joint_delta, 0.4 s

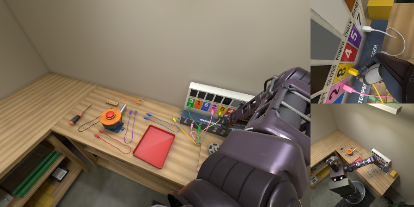R joints -38 99 -40 82 146 13 120, 266 -630 129, 83 -18 -52, -55 -41 -73, 0, tips 13 33 104, 15 47 106, 5 37 60, -9 34 53, -17 33 48. Torso joints 853. Base. Head -37 46. Camera 125 -35 728, 55 -42 -72, -60 -80 1

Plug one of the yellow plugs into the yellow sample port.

R451488581458537465450501t502516494i502479491m500500495r500500497l500500497 B500500500
